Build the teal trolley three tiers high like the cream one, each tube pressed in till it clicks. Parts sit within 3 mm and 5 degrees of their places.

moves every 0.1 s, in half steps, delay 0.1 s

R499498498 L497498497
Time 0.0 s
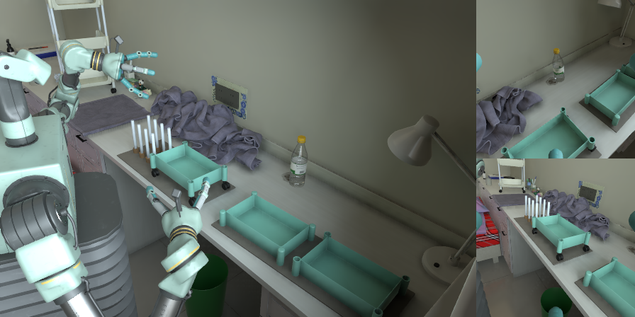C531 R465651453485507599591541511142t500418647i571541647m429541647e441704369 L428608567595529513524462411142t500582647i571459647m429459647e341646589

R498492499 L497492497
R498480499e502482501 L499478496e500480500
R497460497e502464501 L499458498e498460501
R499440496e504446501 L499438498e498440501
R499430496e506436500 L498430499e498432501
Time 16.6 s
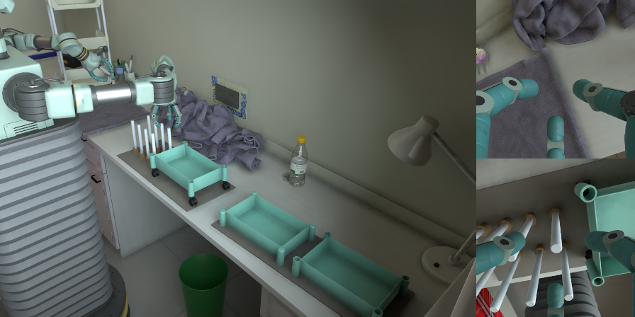C531 R429680628501600500499500400066t500459646i535520647m464520647e436616557 L352654698549574546568500427040t500528647i524486647m476486647e253613680

hold
hold
hold
R501544498t500504500i496498500m504498500
R501590498501500502500t500512500i489494500m511494500
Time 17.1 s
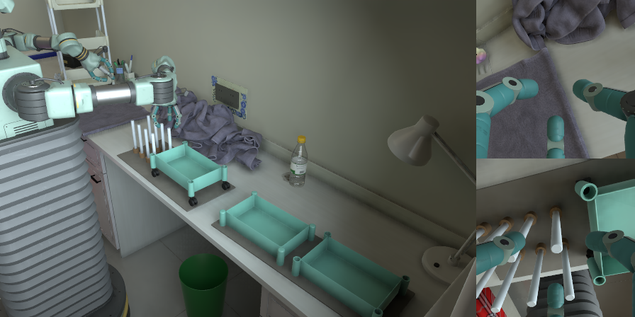C531 R429681628500600500498500400065t500459646i535520647m465520647e435617557 L352654698549574546568500427040t500528647i524486647m476486647e253613680

R501634498
R501644498t500512500i489494500m511494500
R499632498t500512500i489493500m511494500
R499608496502500499500t500512500i489493500m511494500
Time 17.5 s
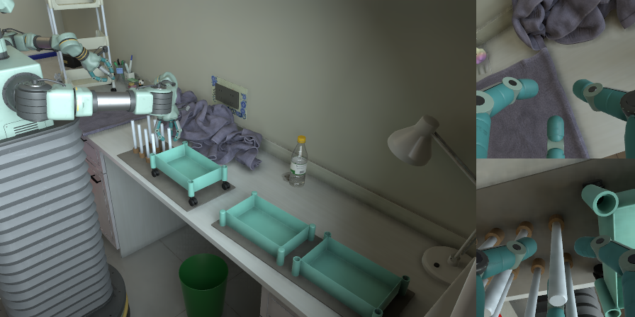C531 R429700628499600500498500400040t500472647i524514647m476514647e433627558 L352655698549574546568500427040t500528647i524486647m476486647e253613680

R499568496t500512500i488493500m511493500
R499532496t500505500i496498499m504498499
R499506496t500508496i488493494m511493494
Rt500503500i496498499m504498499
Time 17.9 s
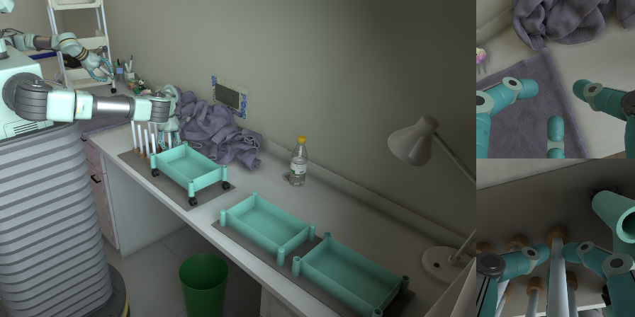C531 R429710628500600501498501400016t500484647i513508647m486508647e431635559 L352654698549574546568500427040t500528647i524486647m476486647e253613680

Rt500507497i490494495m509495496
R499504496t500514493i478488486m521488487
Rt500524484i468482472m531482473
Rt500523484i467482471m532482472
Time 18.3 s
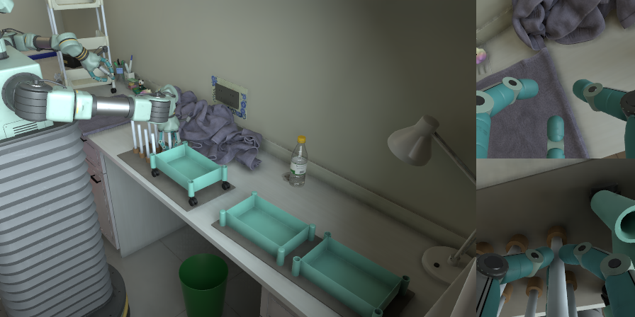C531 R429710628500600500498500400007t500490644i511505645m489505645e431635559 L352654698549574546568500427040t500528647i524486647m476486647e253613680

Ri468483472
R499504496t500522485
hold
Rm532484473
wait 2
R499474496
R499442496
R499398496e516446499
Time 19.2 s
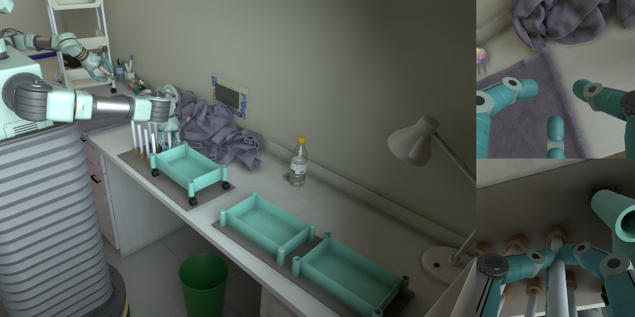C531 R429708628500600500498500400007t500490644i511505645m489505645e432633558 L352655698549574546568500427040t500528647i524486647m476486647e253613680

R501366496t500517490i473487479m527487480
R509354487t500514492i476489483m524489484
R522356475m524489483
R548380452
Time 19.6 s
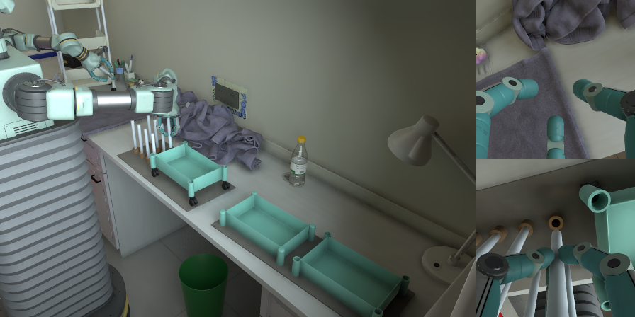C531 R430690627500600501498501400007t500490644i511505646m489506645e434625557 L352654698549574546568500427040t500528647i524486647m476486647e253613680

R575410430
R597448413500502500500
R609474403
R612488398500502500500
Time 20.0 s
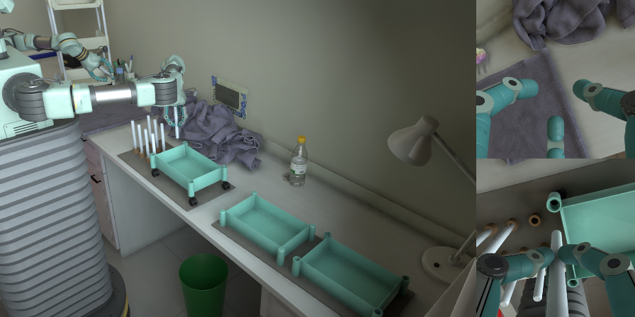C531 R441676618500600501498501400007t500490645i511505646m489506645e440614548 L352654698549574546568500427040t500528647i524486647m476486647e253613680

R613496396
R614496397500502500500
R614498397
R614496397500504500500
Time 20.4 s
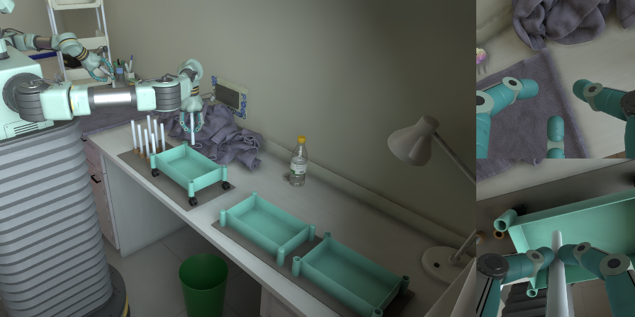C531 R459676602500600501497501400007t500490645i511505646m489506645e444612534 L352654698549574546568500427040t500528647i524486647m476486647e253613680

R613498396
R615498395i475490483
R612500398
R595508413
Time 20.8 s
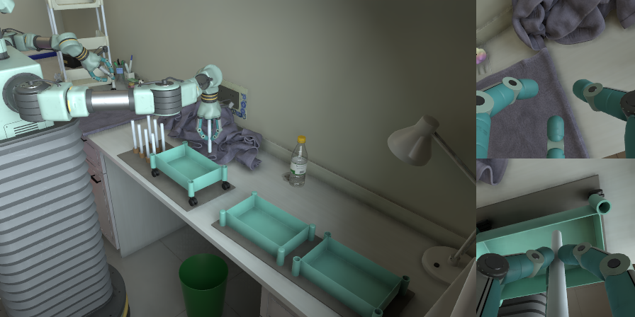C531 R477676587499600501495501400007t500490644i511505646m489506645e446611524 L352654698549574546568500427040t500528647i524486647m476486647e253613680

R574518432499502498500
R543518456
R522512477
hold
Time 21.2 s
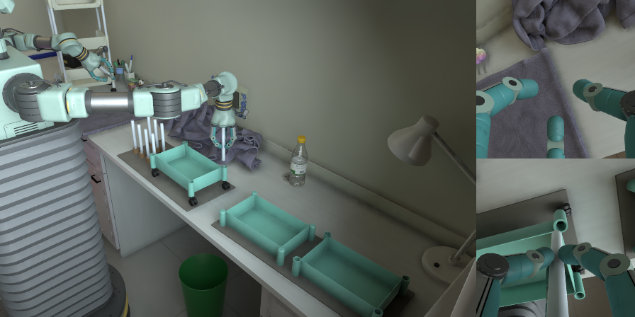C531 R489678577500600500494500400007t500490644i511505646m489506645e447612520 L352654697549574546568500427040t500528647i524486647m476486647e253613680

hold
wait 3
R496496499
hold
R496496499i475490483m525490483
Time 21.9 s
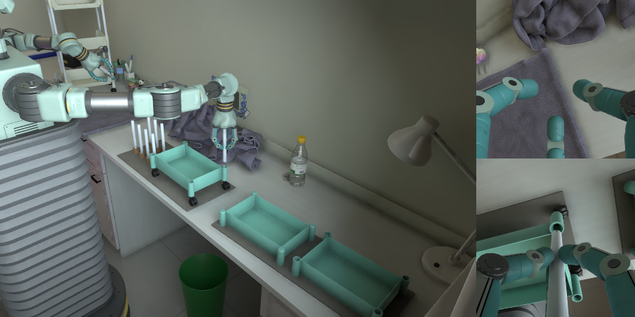C531 R490679576500600500494500400007t500490644i511505646m489506645e446612520 L352654698549574546568500427040t500528647i524486647m476486647e253613680

hold
hold
R498518499501500502500
R499538496
R499548496499500502500
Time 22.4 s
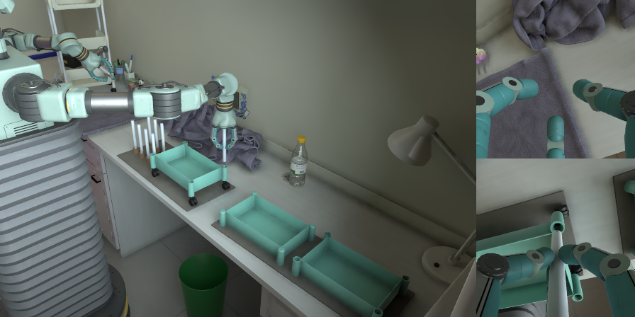C531 R490679576500600500494500400007t500490644i511505646m489506645e447612520 L352654698549574546568500427040t500528647i524486647m476486647e253613680

R499540496
R498524499
hold
hold
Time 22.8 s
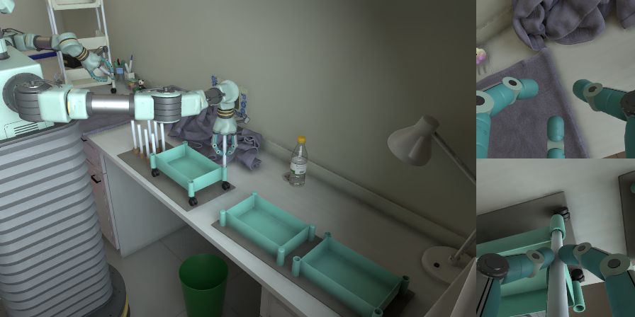C531 R490686576499600500494500400007t500490644i511505646m489506645e446616522 L352654698549574546568500427040t500528647i524486647m476486647e253613680

hold
hold
hold
R499512496
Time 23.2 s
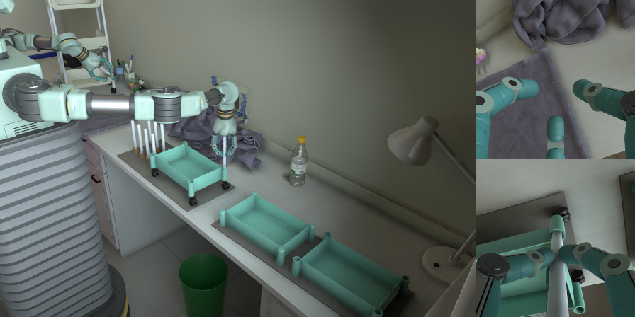C531 R490686576499600500494500400007t500490644i511505646m489506645e446616522 L352654698549574546568500427040t500528647i524486647m476486647e253613680

R499526496
R499536496
R499538496t500514492i474491483m525489482
R497534497
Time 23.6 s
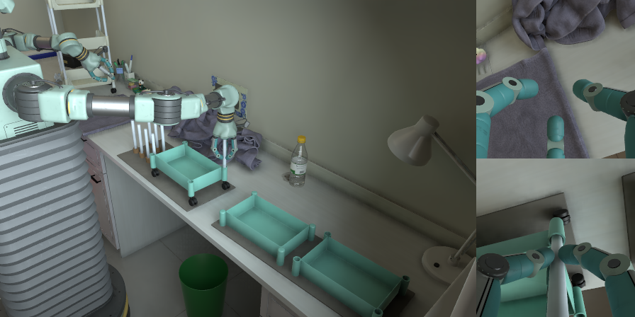C531 R490691576499600500494500400007t500490644i511506646m489506645e446619522 L352654698549574546568500427040t500528647i524486647m476486647e253613680

R498530499
R497532497t500516490i471488479m528487478
R497534497500500500500t500520487i471483476m529484477
Rt500522485i468482472m531482473
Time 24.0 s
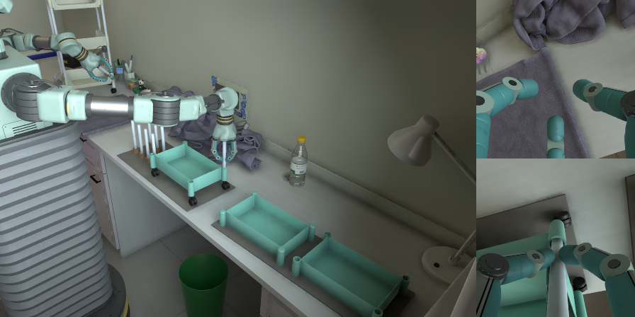C531 R490692576500600500494500400007t500490644i511506646m489506645e446620523 L351654697549574546568500427040t500528647i524486647m476486647e253613680

hold
hold
hold
hold
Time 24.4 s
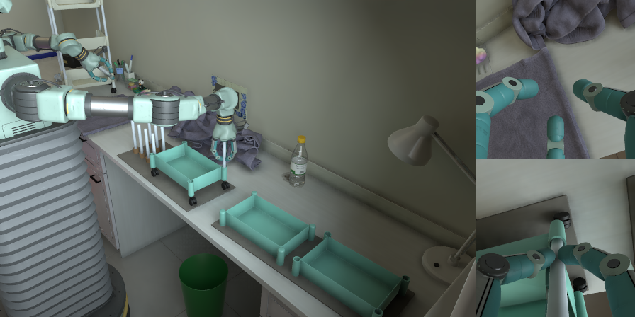C531 R490692577500600501494501400006t500491644i510505645m488505645e446620523 L351654698549574546568500427040t500528647i524486647m476486647e254613680

hold
R500512492t500513493i481489487m519490488e496514495
R499494490t500501499i498499499m502499499
R500482492t500499500i501501500m499501500
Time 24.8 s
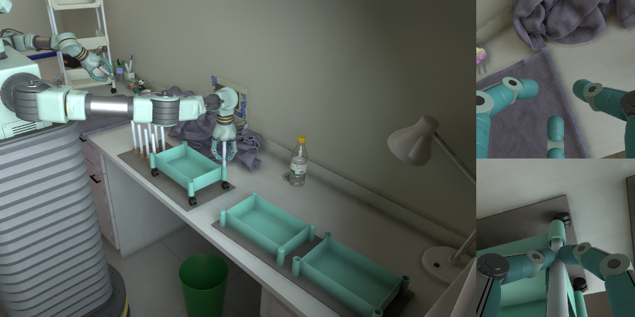C531 R490692577500600500494500400007t500490644i511505646m488505645e446620523 L352654698549574546568500427040t500528647i524486647m476486647e254613680

R498470492t500498500i502501500m498501500
R496446495t500497499i502502499m498501499
R494418495t500492500i506504500m494504500
R495390497t500482501i514509500m486509500
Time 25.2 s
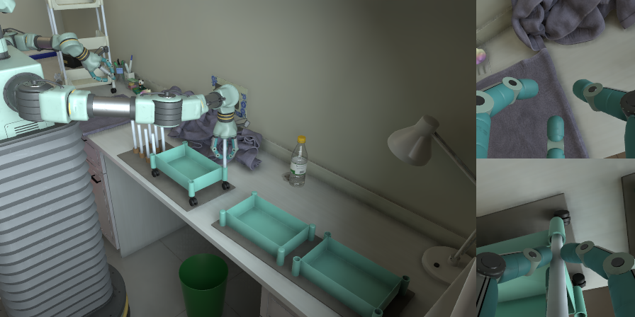C531 R490688576499600500494500400013t500487644i513507646m486507645e446619521 L353655698549574546568500427040t500528647i524486647m476486647e253613680

R496374499t500475502i520512501m480513501
R498374499t500479502i518511501
R496384499m489507501
R478408509
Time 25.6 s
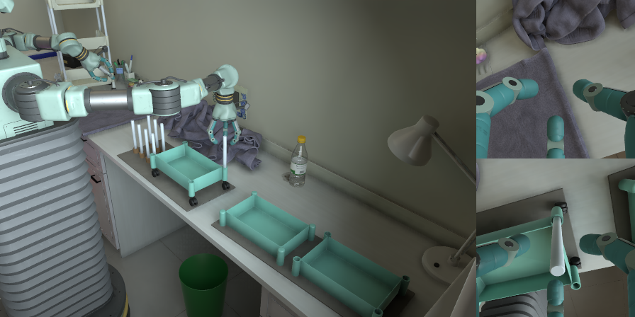C531 R490669576500600500494500400059t500462646i532518647m468518646e447609520 L352654698549574546568500427040t500528647i524486647m476486647e253613680

R452434522500498500500
R418466539
R394490552
R376506560
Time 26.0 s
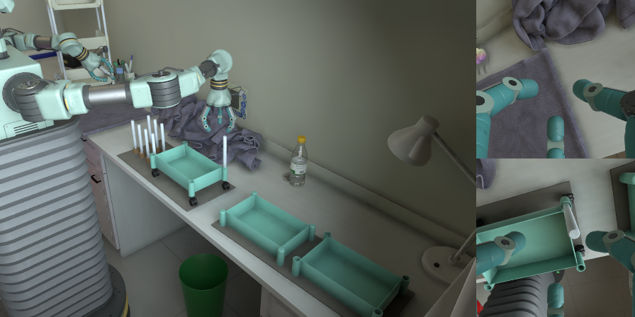C531 R480659581500600500495500400065t500459647i535520647m465520647e446602518 L352654697549574546568500427040t500528647i524486647m476486647e253613680

R371514563
R369514564500498500500
R369514564
R367514565
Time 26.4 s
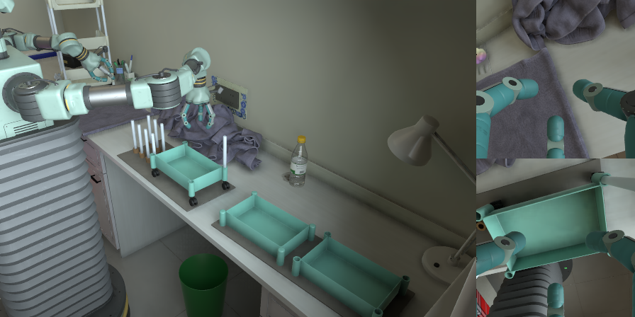C531 R460662591500600500496500400065t500459647i535520647m465520647e446604521 L352654698549574546568500427040t500528647i524486647m476486647e253613680

R367516565
R367516565501498502500
R369516564
R369514564e483528584
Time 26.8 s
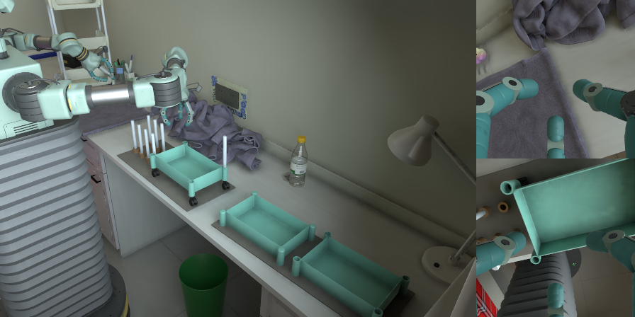C531 R442664600500600500496500400065t500459647i535520647m465520647e445606528 L352654698549574546568500427040t500528647i524486647m476486647e253613680

R371518563500498500500
R378534559
R391556553
R422574538500498500500
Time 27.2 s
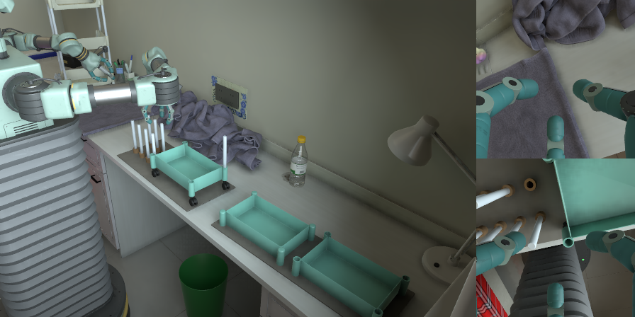C531 R420669611500600500497500400065t500459647i535520647m465520647e441611544 L352654698549574546568500427040t500528647i524486647m476486647e253613680

R452578522
R479560506
hold
hold
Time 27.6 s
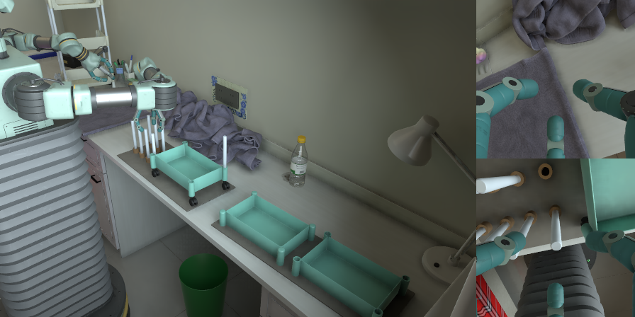C531 R414679614500600499498499400065t500459647i535520647m465520647e439618549 L352655698549574546568500427040t500528647i524486647m476486647e253613680

hold
hold
R499498498
hold
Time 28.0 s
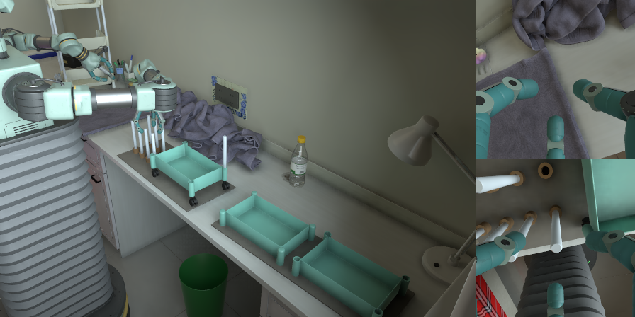C531 R414680614500600500498500400065t500459647i535520647m465520647e439619549 L352654698549574546568500427040t500528647i524486647m476486647e253613680

hold
R503498495
hold
hold
hold
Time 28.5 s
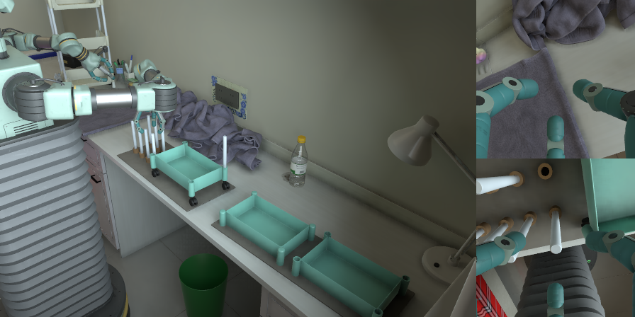C531 R414680614500600500498500400065t500459647i535520647m465520647e439619548 L352654698549574546568500427040t500528647i524486647m476486647e253613680

R499498498
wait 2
R499544498t500509500i492496500m508496500
R499590498502500501500t500512500i489494500m511494500
R499632498t500512500i489494500m511494500
R499644498t500513500i489494500m511494500
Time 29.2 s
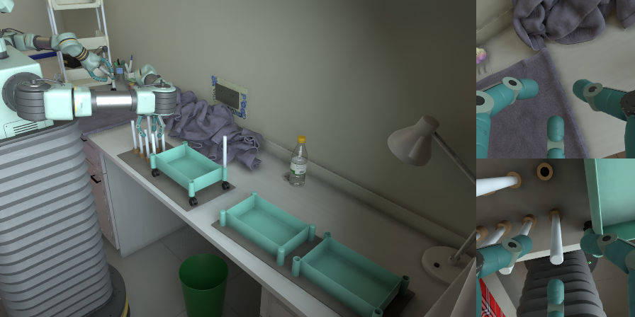C531 R414691614500600500498500400045t500470647i527516647m473516647e439626548 L352654698549574546568500427040t500528647i524486647m476486647e253613680

R499632498t500513500i489494500m511494500
R499608496t500513500i489493500m511493500
R499566496t500511500i489493500m511493500
Rt500506499i495497499m505497499
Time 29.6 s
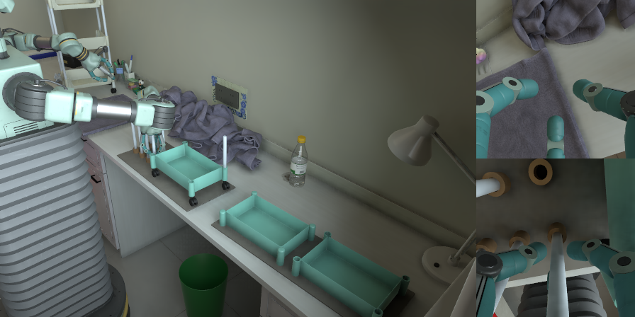C531 R414708614499600500498500400021t500483647i517510647m484510647e436635548 L352654698549574546568500427040t500528647i524486647m476486647e253613680

R499504496t500504499i495497499m505497499
R498502494t500506497i491495495m509495495
R499500496t500512494i483490490m517490490
Rt500519489i475486482m524486482
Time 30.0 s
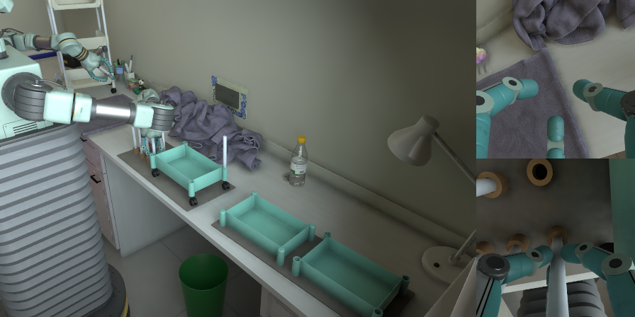C531 R414710615500600501498501400010t500489646i512507647m488506647e436637548 L352654698549574546568500427040t500528647i524486647m476486647e253613680

R499500496
Rt500516490i477488484m523488484
Rt500515491i478488485m522489485
Ri479489485m521490486
Rt500514492i479489486
Rm520490487
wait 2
R501470496i479490486
R501438496e509470502
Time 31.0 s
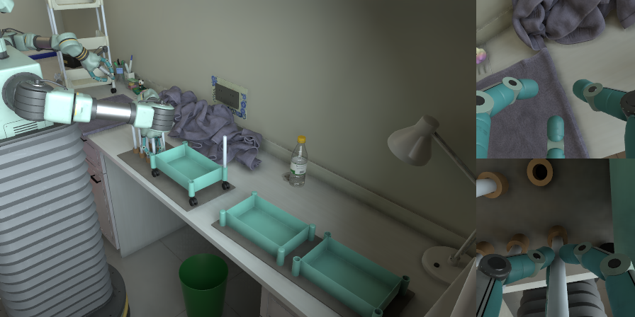C531 R414710615500600501498501400007t500490645i512506646m489506646e436637548 L352654698549574546568500427040t500528647i524486647m476486647e253613680

R501396496t500511494i482491489m517492490
R501368496t500509495i485493491m514494492
R506356484
R518358470i486493492
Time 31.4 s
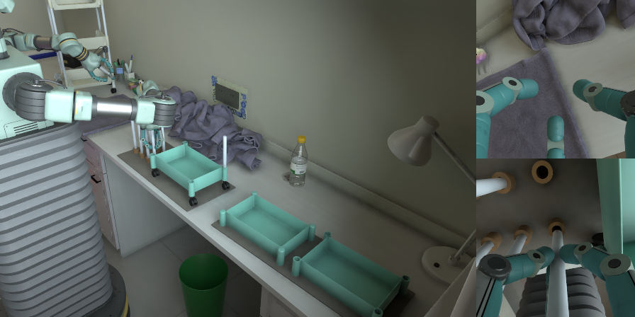C531 R415698614500600501498501400008t500490646i512506646m489506646e438631548 L352655698549574546568500427040t500528647i524486647m476486647e253613680

R538384439
R557414412
R573450389498502501500
R581474378
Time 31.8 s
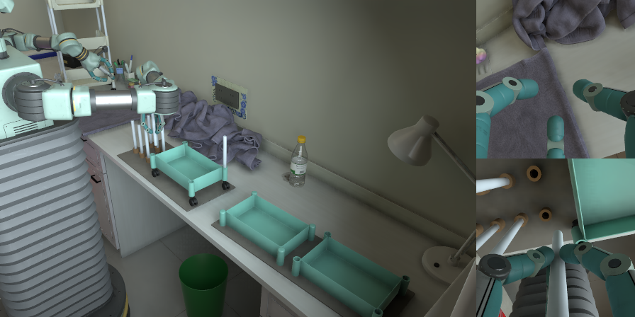C531 R419679608500600501498501400008t500490646i512506647m489506646e442618540 L352654698549574545568500427040t500528647i524486647m476486647e253613680

R583490373
R583496373500502500500
R585498371
R585498372499502498500
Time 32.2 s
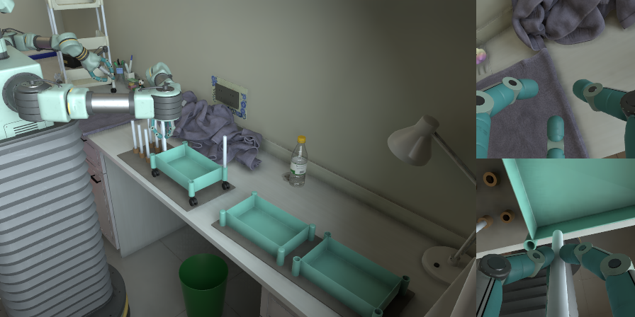C531 R432676589500600500497500400008t500490646i512506647m489506646e446614520 L352654698549574546568500427040t500528647i524486647m476486647e253613680

R585498371498502499500
R585498372
R585498372498502501500
R582500376500502500500
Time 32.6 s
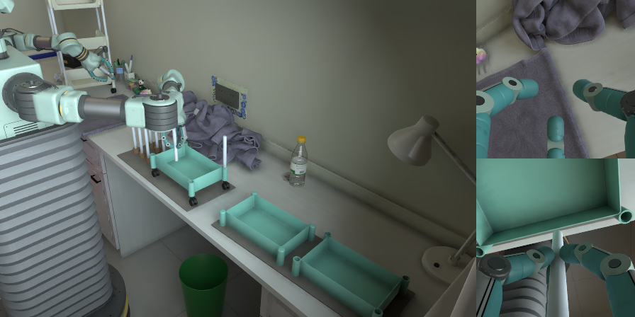C531 R446676570500600500496500400008t500490646i512506647m489506646e446613499 L352654698549574546568500427040t500528647i524486647m476486647e253613680

R570510392500502500500
R554518415
R532518447
hold
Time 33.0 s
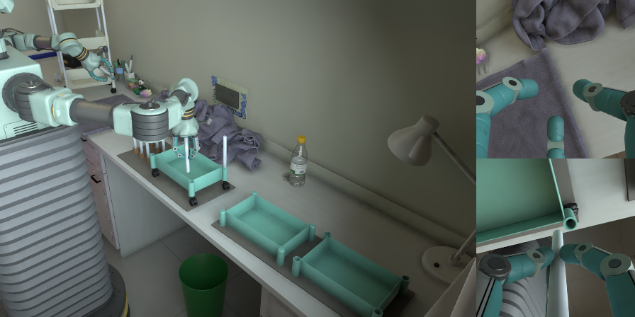C531 R459678551500600500495500400008t500490646i512506647m489506646e441612482 L352654697549574546568500427040t500528647i524486647m476486647e253613680

R503504491
hold
hold
hold
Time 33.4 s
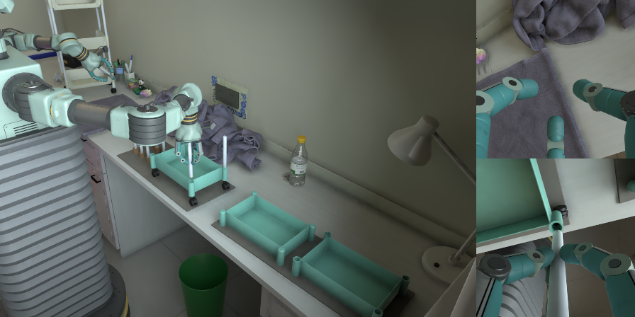C531 R460679549500600500495500400008t500490646i512506647m489506646e441613481 L352654698549574546568500427040t500528647i524486647m476486647e253613680

Rt500508495i485494491m514495492
hold
R498496501
Rt500510495i484493490m515494491
Rt500511494i482492489m517493490
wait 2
R498518499
R498536499502500501500
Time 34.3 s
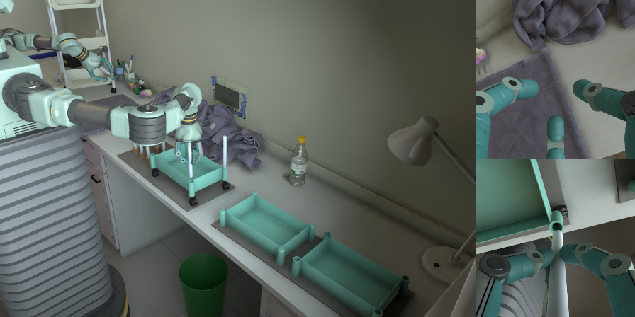C531 R460679549500600500495500400008t500490645i512506646m489506646e441613481 L352654697549574546568500427040t500528647i524486647m476486647e253613680

R498546499
R498538501
R498524501
R498510499
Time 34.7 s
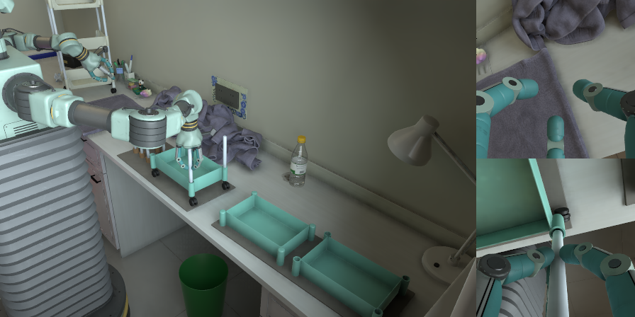C531 R460685549499600501495501400008t500490645i512506646m489506646e441615482 L352654697549574546568500427040t500528647i524486647m476486647e253613680

hold
hold
R499512498
R500526500
R500538500
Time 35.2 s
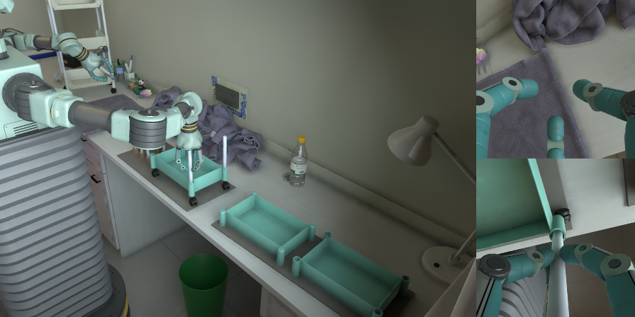C531 R460686549499600501495501400008t500490645i512506646m489506646e441616482 L352654697549574546568500427040t500528647i524486647m476486647e253613680

R498538499
R498534499
R498530499
R499532496t500512494i480491488m519492488
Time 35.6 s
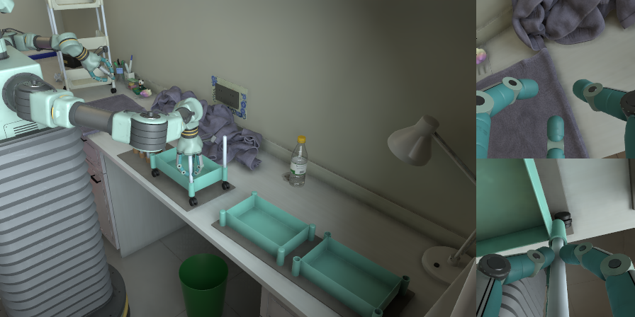C531 R460691549499600501495501400008t500490645i511506646m489506646e441618482 L352654697549574546568500427040t500528647i524486647m476486647e253613680

R499534496t500514492i479488486m520488486
Rt500516491i477487484m523487484
R500532494
hold
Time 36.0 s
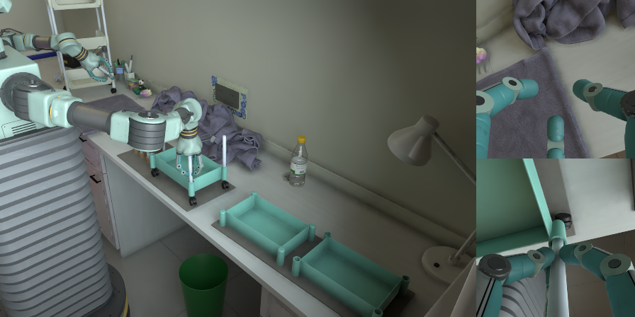C531 R460692550500600502495502400007t500491645i511506646m489505646e441619483 L351654698549574546568500427040t500528647i524486647m476486647e254613680

Rm522488485
hold
Rt500515491i478488485
hold
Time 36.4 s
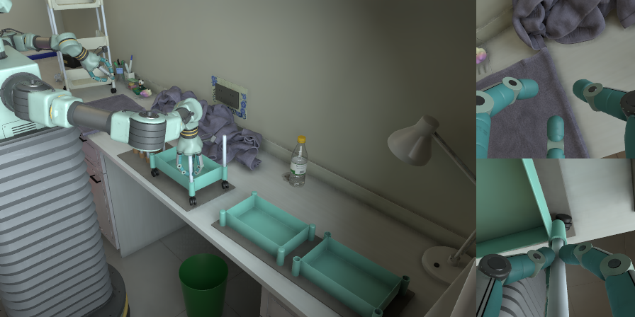C531 R460692550500600502495502400007t500491645i511506646m489505646e441619483 L352654698549574546568500427040t500528647i524486647m476486647e254613680

R497524490t500509495i486492492m514493492
R497506490t500502499i497499499m503499499
R497488490t500499500i501501500m499501500
R498478492t500498500i502501500m498501500
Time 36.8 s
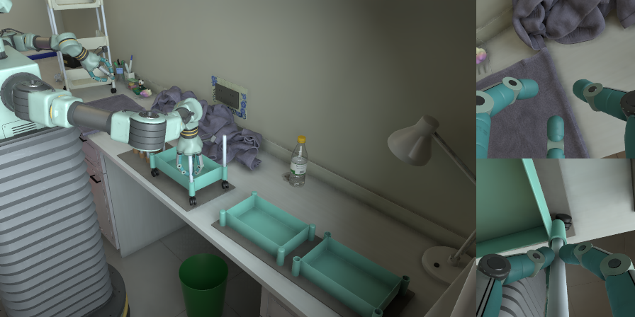C531 R460692550500600501495501400008t500490645i512506646m488506646e441619483 L352654698549574546568500427040t500528647i524486647m476486647e254613680

R498462494t500497500i502502500m497502500
R497436497t500494500i505503500m495503500
R495408497t500484500i512507500m488508500
R496380499t500477501i518511500m482511500
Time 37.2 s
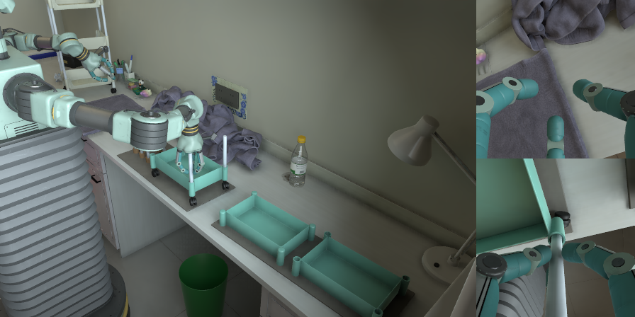C531 R460688549499600501495501400016t500486646i515508647m485508646e441617482 L353654698549574546568500427040t500528647i524486647m476486647e253613680

R498368499t500478501i518511500m482511500
R498372499
R493392511t500493500
R482426537500502500500
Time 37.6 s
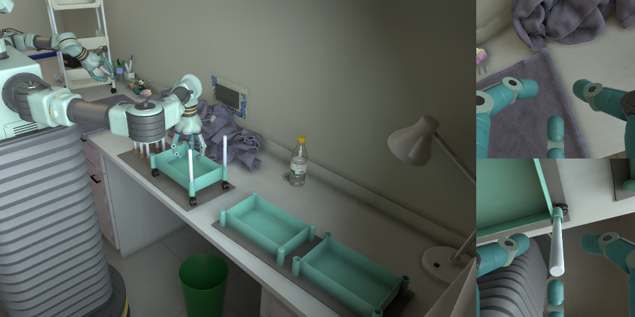C531 R460669549500600501495501400060t500462647i533519647m467519647e441610481 L352654697549574546568500427040t500528647i524486647m476486647e253613680

R467458570500504500500
R453490602500506500500
R445512623500506500500
R439524633498508501500
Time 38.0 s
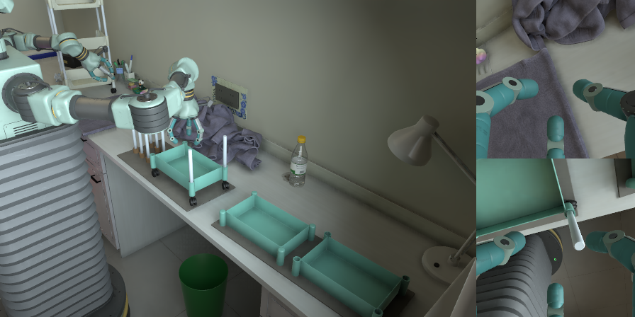C531 R455660560500600501493501400066t500459647i535520647m465520646e444606492 L352654697549574546568500427040t500528647i524486647m476486647e253613680

R438528635500508500500
R436528636500508500500
R436528636500508500500
R436528636500508500500
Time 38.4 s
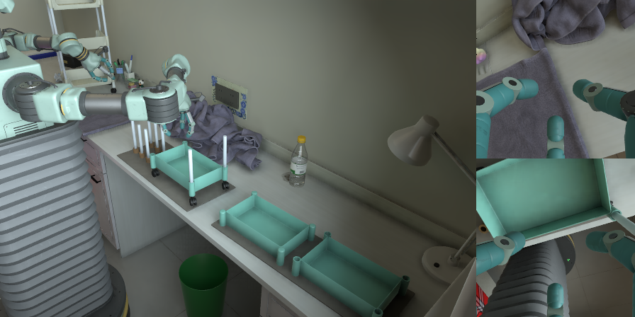C531 R447664578499600500489500401066t500459647i535520647m465520646e447608508 L352654698549574546568500427040t500528647i524486647m476486647e253613680

R436528636
R436528636502506499500
R436528636502508499500
R438528635501508498500
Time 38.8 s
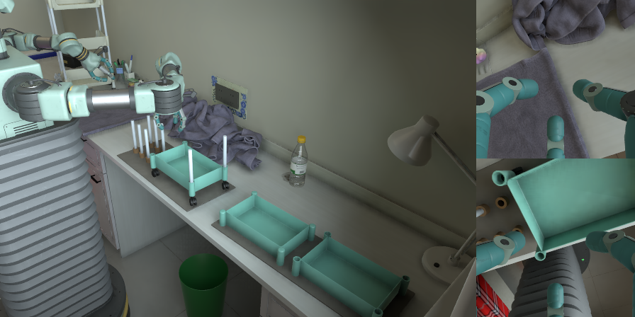C531 R436670603499600500485500401066t500459647i535520647m465520646e444612535 L352654698549574546568500427040t500528647i524486647m476486647e253613680

R437530633501508498500
R439534631499508498500
R441538626500508500500
R449538611
